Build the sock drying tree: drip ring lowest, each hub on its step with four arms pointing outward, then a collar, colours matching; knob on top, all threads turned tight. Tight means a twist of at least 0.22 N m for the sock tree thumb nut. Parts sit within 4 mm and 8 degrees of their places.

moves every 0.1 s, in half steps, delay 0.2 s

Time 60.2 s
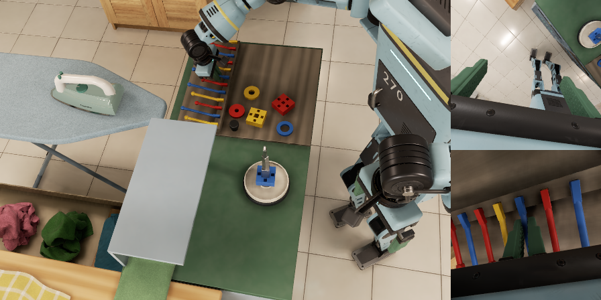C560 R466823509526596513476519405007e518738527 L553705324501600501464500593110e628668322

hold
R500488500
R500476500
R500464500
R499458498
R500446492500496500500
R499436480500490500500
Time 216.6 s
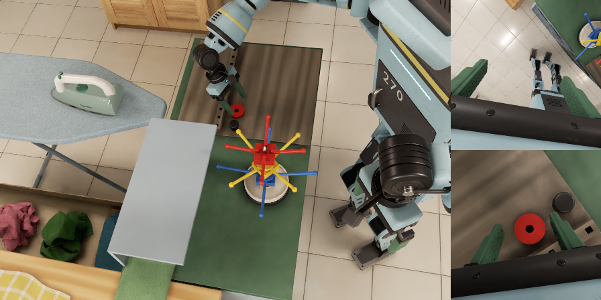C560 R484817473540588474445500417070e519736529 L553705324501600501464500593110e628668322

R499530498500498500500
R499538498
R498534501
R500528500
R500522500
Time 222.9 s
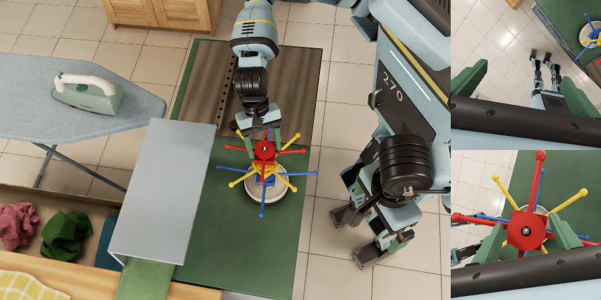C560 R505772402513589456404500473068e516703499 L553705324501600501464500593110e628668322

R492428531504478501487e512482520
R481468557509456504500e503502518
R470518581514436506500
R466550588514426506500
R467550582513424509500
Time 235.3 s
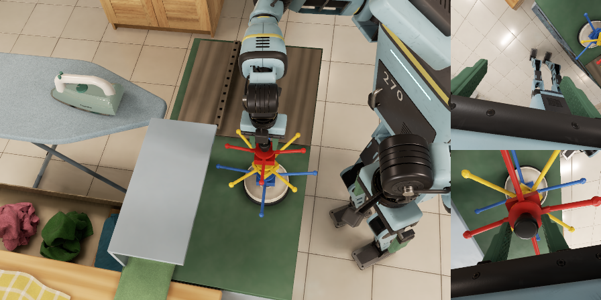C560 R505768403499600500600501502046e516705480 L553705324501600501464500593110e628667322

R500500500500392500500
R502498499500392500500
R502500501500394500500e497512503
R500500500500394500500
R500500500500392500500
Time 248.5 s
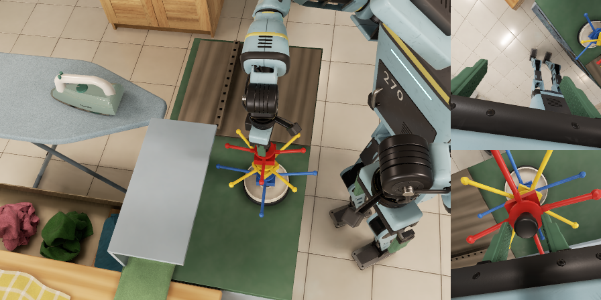C560 R505768404500600501492501400046e519697478 L553705324501600501464500593110e628667322

R499500498500396500500
R499498498500394500500
R499500498500394500500e493518504
R500502500500394500500
R502500499500394500500
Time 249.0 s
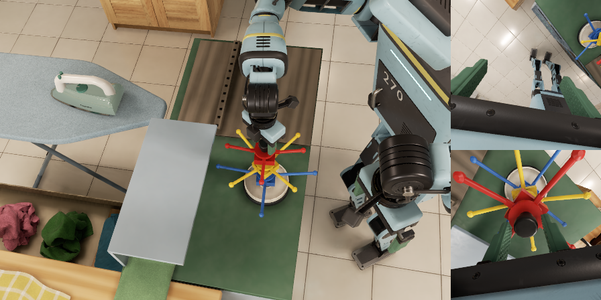C560 R505768404500600501573501432046e517702479 L553705324501600501464500593110e628668322

R502502499500396500500e494516502
R499500498500396500500
R500498500500394500500
R501502502500394500500e494514502
R502500499501394502500
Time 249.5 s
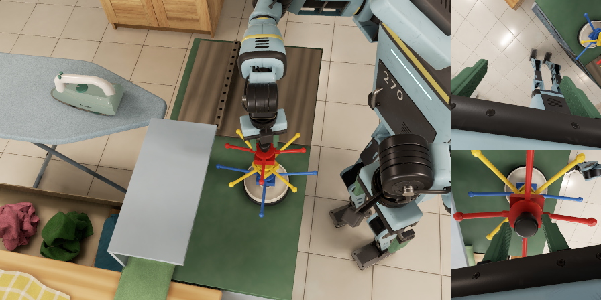C560 R505768403500600500597500525046e515706480 L553705324501600501464500593110e628667322

R502498499501396502500
R502500499500396500500e496514501
R500502500500418500460
R500500500500460500460
R500500500500490500460
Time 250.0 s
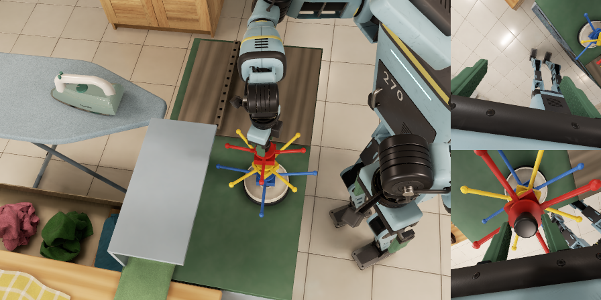C560 R505768403500600500528500596045e513711480 L553705324501600501464500593110e628668322

R499500498500500500467
hold
hold
R499500498500524500500
R499500498500566500500e502488501
R499500498500596500500
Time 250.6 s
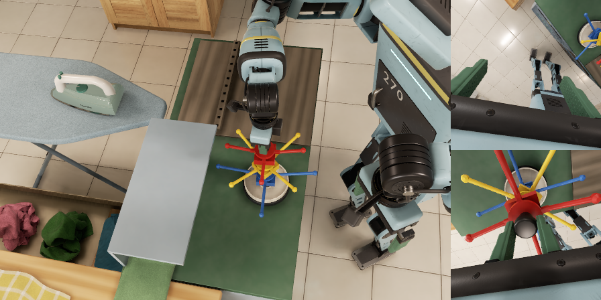C560 R505768404500600500526500597032e513712480 L553705324501600501464500593110e628668322

R499500498500606500500e504484499
R498500499500606500500
R498500499500606500500e506482498
R498500499500606500500
R498500501500606500500e508482498
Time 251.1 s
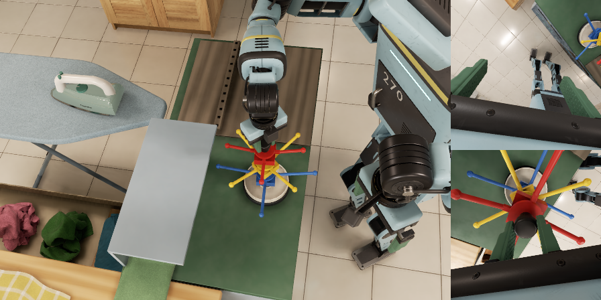C560 R505768404500600500596500529032e515707480 L553705324501600501464500593110e628668322

R498500501500606500500
R498500501500604500500e509480495
R498500501500604500500
R498500501500606500500
R498500501500606500500e509478495
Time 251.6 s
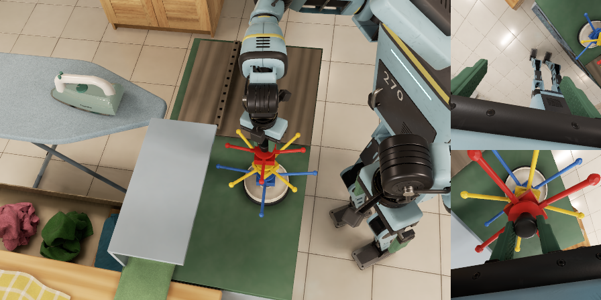C560 R505768404500600501577501436032e517702479 L553705324501600501464500593110e628667322

R498500501500606500500
R499500502500606500500e511476493
R501500502500606500500
R501500502500606500500
R501498502500604500500e516474489
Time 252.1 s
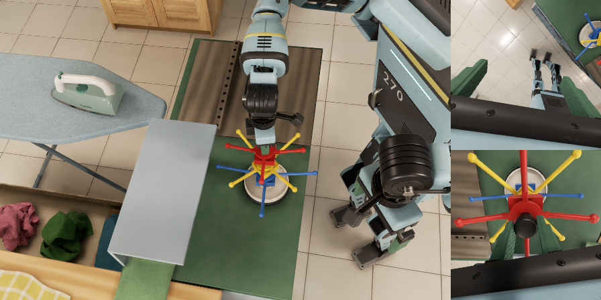C560 R505768404500600501486501401032e519697478 L553705324501600501464500593110e628668322

R501498502500604500500
R502498501502606499500
R502498501502584499500e513480488
R500498500502542499500
hold
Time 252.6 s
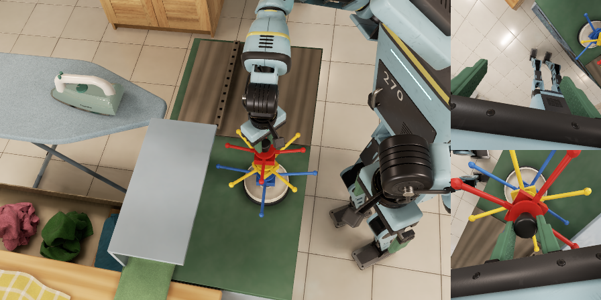C560 R505768404500600501416501446032e522692476 L553705324501600501464500593110e628667322

hold
hold
R502498499500530500500
R502498501499554498500
R502498499499542498500
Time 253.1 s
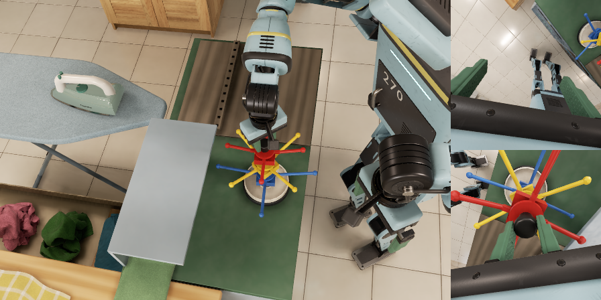C560 R505768404500600501410501456032e523690475 L553705324501600501464500593110e628668322

hold
hold
R501500502500508500528
R502496501500510500500
R502476501e512482499
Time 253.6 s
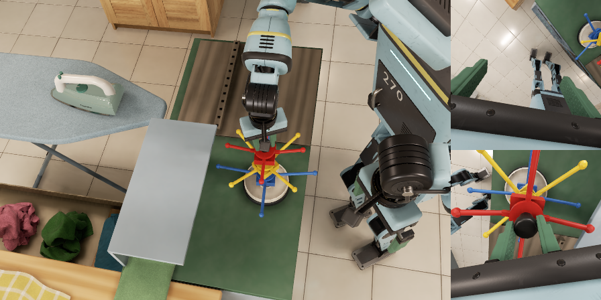C560 R505768404501600501403501477032e524689474 L553705324501600501464500593110e628668322

R499454504
R496442524
R495444549
R493460579500498500500
R490480600500496500500e506482590
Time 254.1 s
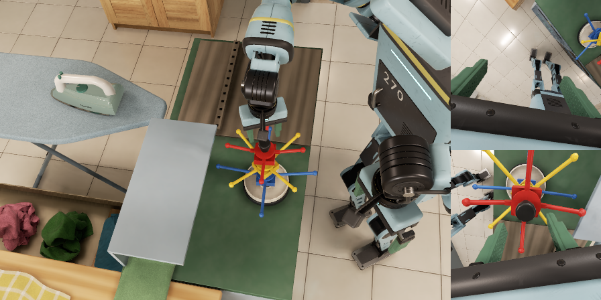C560 R505758408500600501402501481060e526684477 L553705324501600501464500593110e628667322

R492492598
R492494583
R493496564
R495498549
R499498527
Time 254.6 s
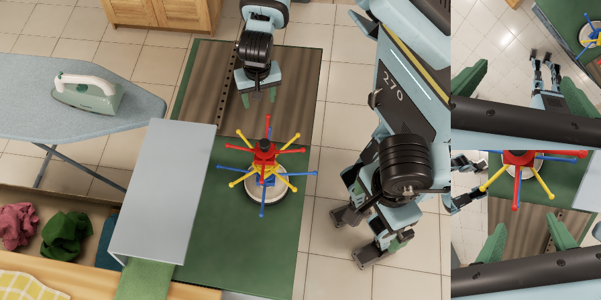C560 R502753432500600500402500480060e528681500 L553705324501600501464500593110e628668322

R500500508
hold
hold
hold
hold
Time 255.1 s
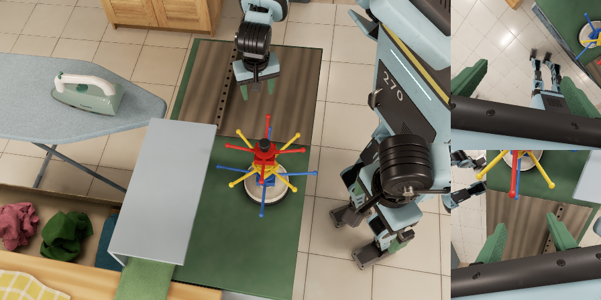C560 R502753436500600501402501479060e529681506 L553705324501600501464500593110e628668322

hold
R500502500
hold
hold
hold
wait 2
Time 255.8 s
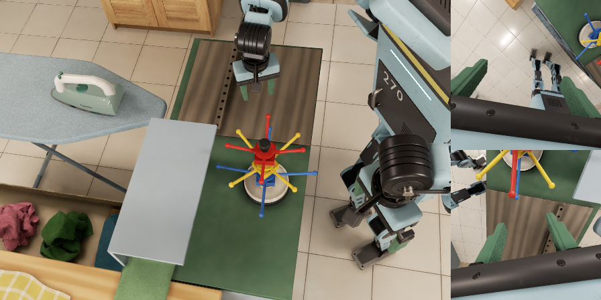C560 R502754436500600501402501480060e529681506 L553705324501600501464500593110e628668322

hold
hold
hold
hold
hold
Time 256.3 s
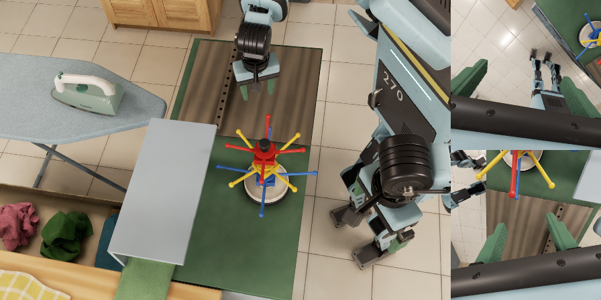C560 R502753436500600501402501480060e529681506 L553705324501600501464500593110e628668322

done
